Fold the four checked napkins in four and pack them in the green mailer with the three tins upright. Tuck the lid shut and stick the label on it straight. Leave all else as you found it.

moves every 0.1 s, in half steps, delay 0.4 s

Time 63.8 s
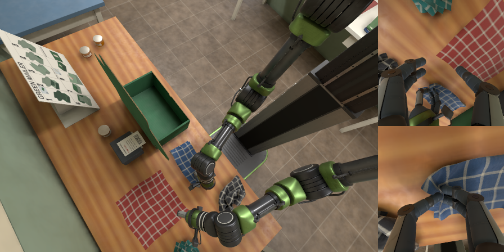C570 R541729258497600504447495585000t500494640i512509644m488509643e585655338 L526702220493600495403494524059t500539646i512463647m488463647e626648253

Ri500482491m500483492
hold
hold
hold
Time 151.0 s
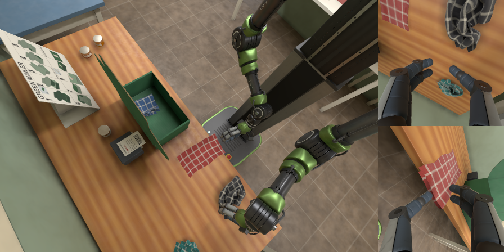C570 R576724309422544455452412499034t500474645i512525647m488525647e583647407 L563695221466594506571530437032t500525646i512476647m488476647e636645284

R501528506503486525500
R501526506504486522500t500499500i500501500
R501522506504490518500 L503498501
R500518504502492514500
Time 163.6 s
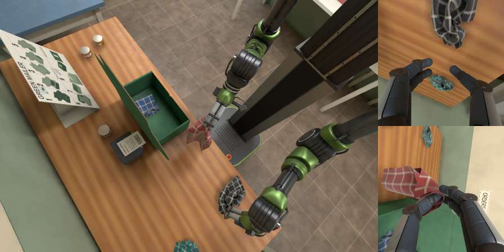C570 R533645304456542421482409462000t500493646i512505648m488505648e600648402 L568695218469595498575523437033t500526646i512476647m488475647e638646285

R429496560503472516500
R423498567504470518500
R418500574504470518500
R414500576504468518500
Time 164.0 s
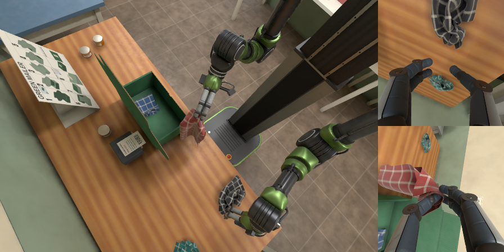C570 R524640311470539413494408461000t500493646i512505648m488505648e598648395 L568695217469595498575523437033t500526646i512476647m488475647e638646285

R412498577504468518500
R414498576504468518500
R417498572504470518500
R423498567506470517500
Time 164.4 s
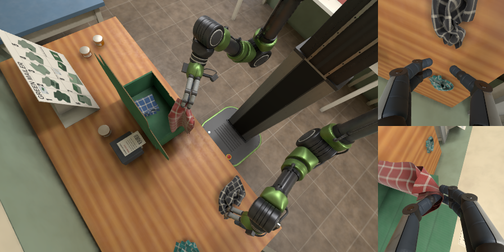C570 R511640322481538409510409460000t500493646i512505648m488505648e590649389 L568695217469595498575523437033t500526646i512476647m488475647e638646285

R433498558506470517500
R443498547506472517500
R451504537512474512500
R458512529520476506500
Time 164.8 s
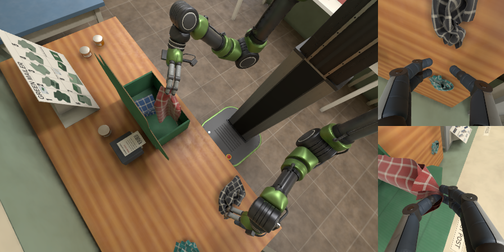C570 R496640334495539408526412461000t500493646i512505648m488505648e575648388 L568695218469595498575523437033t500526646i512476647m488475647e638646285

R462526522527478501500
R465540519530478497500
R467554515530480497500
R469562515530480497500
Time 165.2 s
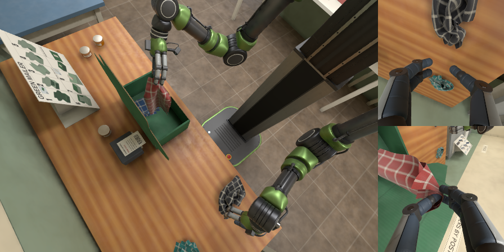C570 R487640342506543410540416463000t500493646i512505648m488505648e563645388 L568695218469595498575523437033t500526646i512476647m488475647e638646285

R471568514528480498500
R475570512528480498500
R478568510526482499500
R482564509524484500500
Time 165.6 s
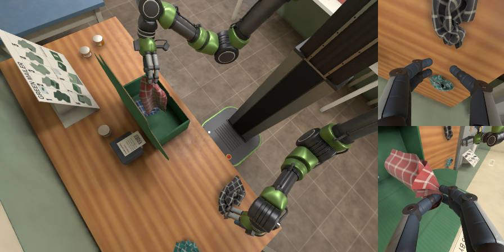C570 R481648345518557420544422455000t500493646i512505648m488505648e554642387 L568695218469595498575523437033t500526646i512476647m488475647e638646285

R484554508520486500500
R487542506515490499500
R494526505509494500500
hold
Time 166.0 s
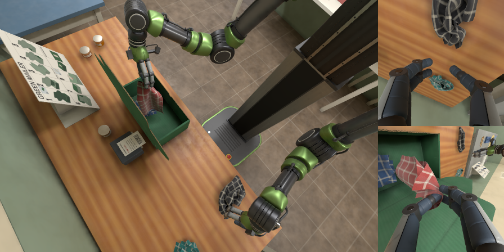C570 R476660348528568432548429449000t500493646i512505648m488505648e550640385 L568695218469595498575523437033t500526646i512476647m488475647e638646285

hold
hold
hold
hold
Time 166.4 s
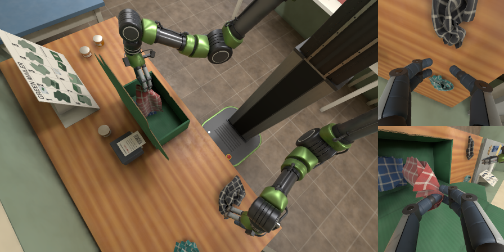C570 R474667349532573439551433446000t500493646i512505648m488505648e548639384 L568695218469595498575523437033t500526646i512476647m488475647e638646285

hold
hold
R502496499
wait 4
R504508498503500501500
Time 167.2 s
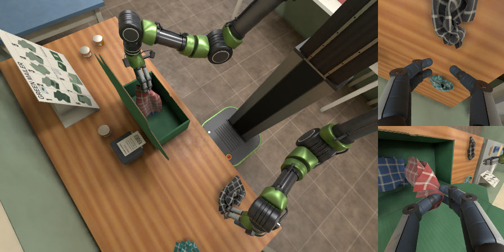C570 R474667349532573440551433446000t500493646i512505648m488505648e548639384 L568695218469595498575523437033t500526646i512476647m488475647e638646285

R505516496507500501500
R507528492509500500500
R506532490509500500500
R508536489511502499500
R508534489511502499500
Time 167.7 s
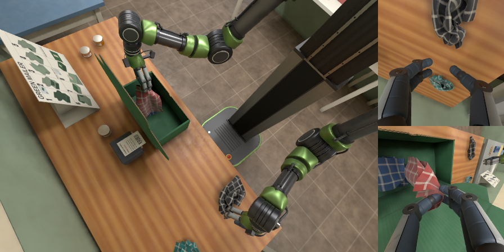C570 R474668349531574441551434445000t500493646i512505648m488505648e548639384 L568695218469595498575523437033t500526646i512476647m488475647e638646285

R512532483512502501500
R515530480509500500500
R520530473509500500500
R525528468508500498500
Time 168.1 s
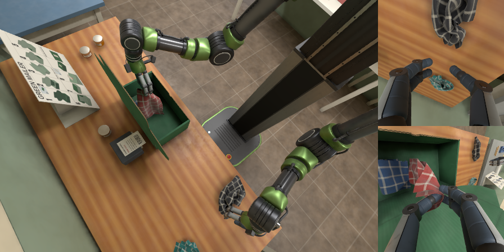C570 R475674347531577445551437441000t500493646i512505648m488505648e549639382 L568695218469595498575523437033t500526646i512476647m488475647e638646285

R527528463509500500500
R529528462508500498500
R527530463509500500500
R528530465
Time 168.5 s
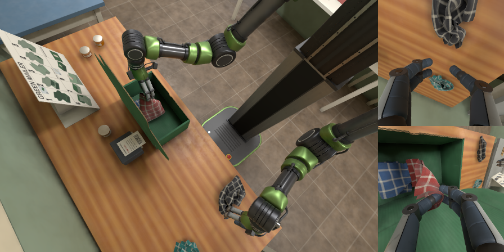C570 R477679343531580449550440437000t500493646i512505648m488505648e552640380 L568695218469595498575523437033t500526646i512476647m488475647e638646285

R526532466507500501500
R527534467507500501500
R525534468507500501500
R525532468507500501500
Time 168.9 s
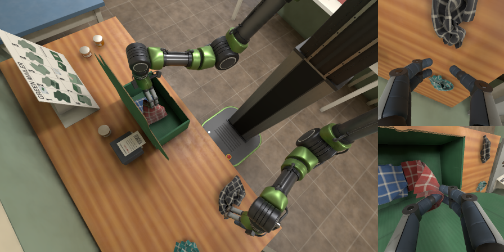C570 R482684337532582453550443435000t500493646i512505648m488505648e554641378 L568695218469595498575523437033t500526646i512476647m488475647e638646285

R524530471
R524530471504500500500
R524530471504500503500
R524530471
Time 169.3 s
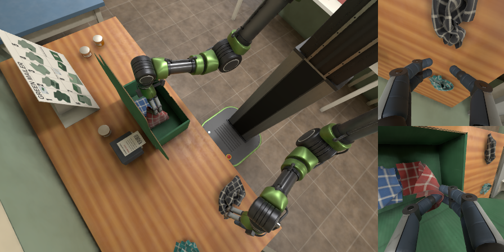C570 R486690331531584456550446432000t500493646i512505648m488505648e557642376 L568695218469595498575523437033t500526646i512476647m488475647e638646285

R523528474
R520526477501500502500
R517522481
R515518484501502502500
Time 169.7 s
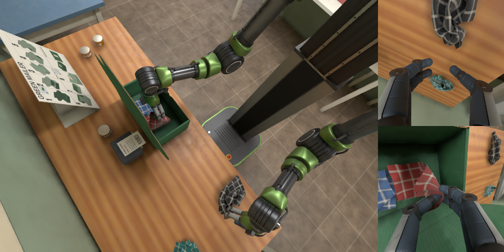C570 R489696326531586459551448431000t500493646i512505648m488505648e559643375 L568695218469595498575523437033t500526646i512476647m488475647e638646285

R510510489
hold
hold
hold
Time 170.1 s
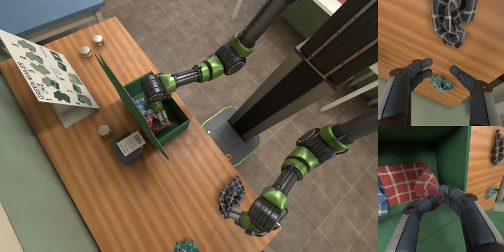C570 R492700322530586459551449431000t500493646i512505648m488505648e561643374 L568695218469595498575523437033t500526646i512476647m488475647e638646285

R497508508
R493516514
R488526521499500498500
R485530525
R482534528496500497500
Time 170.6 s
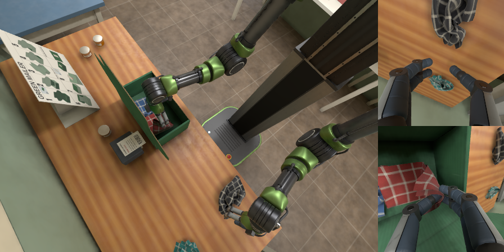C570 R493701322530586459551449430000t500493646i512505648m488505648e561643374 L568695218469595498575523437033t500526646i512476647m488475647e638646285

R481534529495500498500
R480532532494500496500
R479532534494502496500
R478532537494502496500
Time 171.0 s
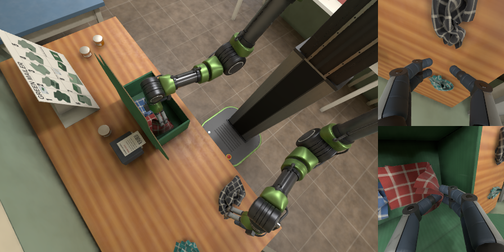C570 R490705325531586459550449431000t500493646i512505648m488505648e560643374 L568695218469595498575523437033t500526646i512476647m488475647e638646285

R477532540493504494500
R475530541491504495500
R476528538491504495500
R480524534493502494500
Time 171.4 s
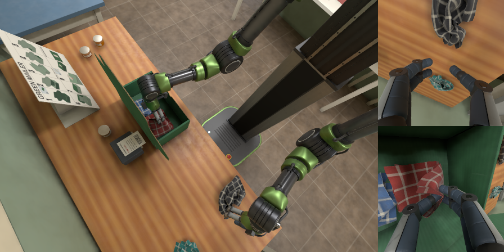C570 R487711330532583456549445432000t500493646i512505648m488505648e556642376 L568695218469595498575523437033t500526646i512476647m488475647e638646285

R484518527494502496500
R491510518
hold
hold
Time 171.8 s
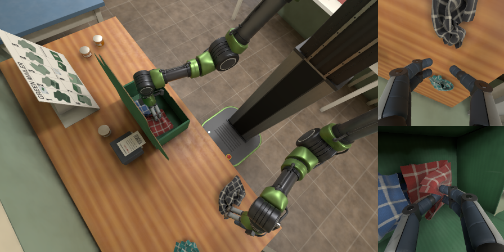C570 R483716336534580451546440434000t500493646i512505648m488505648e551640378 L568695218469595498575523437033t500526646i512476647m488475647e638646285

hold
hold
hold
hold
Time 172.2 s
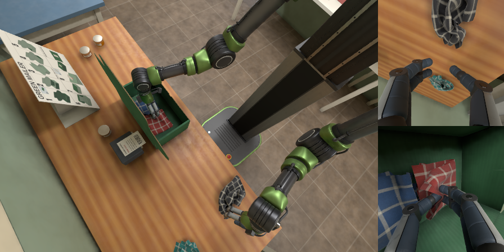C570 R481718339535578449544438435000t500493646i512505648m488505648e550639378 L568695218469595498575523437033t500526646i512476647m488475647e638646285

R503500501t500511495i500492496m500490495
Rt500506497i500496497m500495497
Rt500499498i500503498m500502498
Rt500495499i500505499m500505498
Rt500494500i500505500m500505499
hold
R500500500t500496500i500504500m500504500
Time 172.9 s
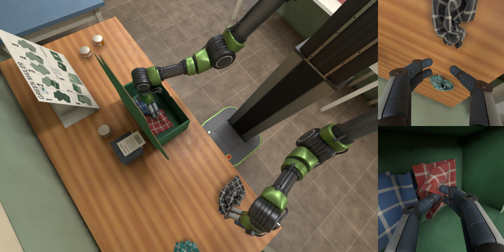C570 R481718339535579449544438435000t500494646i512506647m488506648e550639378 L568695218469595498575523437033t500526646i512476647m488475647e638646285

hold
Rt500496500i500504500m500504500
R503500501
hold
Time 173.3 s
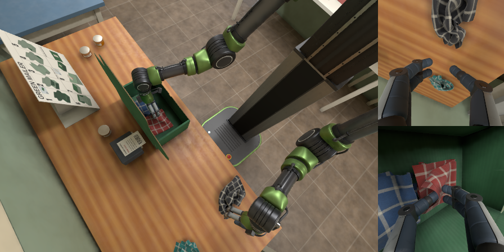C570 R481718339535579449544438435006t500488646i512511647m488511646e550639378 L568695218469595498575523437033t500526646i512476647m488475647e638646285

R503500501
R503500501t500498500i500503500m500503500
Rt500498500
hold
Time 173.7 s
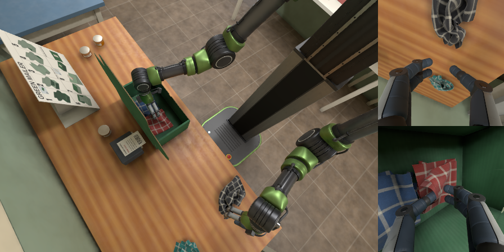C570 R481718339535579449544438435013t500484646i512514647m488514646e549639378 L568695218469595498575523437033t500526646i512476647m488475647e638646285

hold
R499498503
R494496510
R487492519
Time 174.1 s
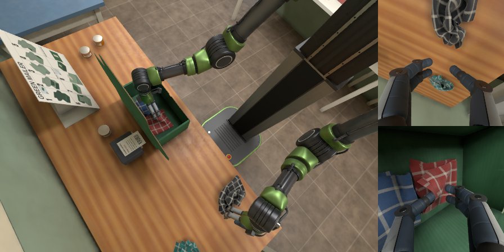C570 R481719339535579449544438435018t500482646i512517647m488517646e549639378 L568695218469595498575523437033t500526646i512476647m488475647e638646285

R481486531
R477480535
R479476534
R483472526t500499500i500501500m500501500
R492464517499502503500
